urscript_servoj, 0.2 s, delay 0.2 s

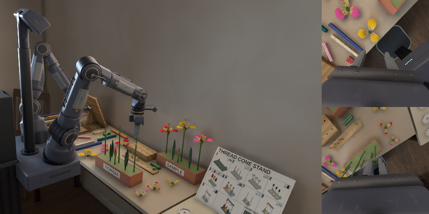R joints -9 12 -22 103 -17 63 25, 407 -330 296, 0 0 -100, -50 -86 0, 16. L joints -13 21 8 136 -38 31 2, 303 117 182, 6 -8 -99, -78 -62 0, 56. Torso joints 577. Base. Camera -552 -1445 925, 68 67 -30, 72 -69 8
servoj([-0.1543, 0.2072, -0.3806, 1.7947, -0.3023, 1.0926, 0.4414]) # right
rq_move(218) # right
servoj([-0.2236, 0.3587, 0.1381, 2.3775, -0.6671, 0.5409, 0.0427]) # left
rq_move(124) # left
set_torso([0.577])
set_base([0.000, 0.000, 0.0000])

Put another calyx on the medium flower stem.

servoj([-0.1474, 0.2203, -0.3825, 1.8077, -0.2999, 1.0657, 0.4395]) # right
rq_move(226) # right
set_base([0.000, 0.000, -0.0001])
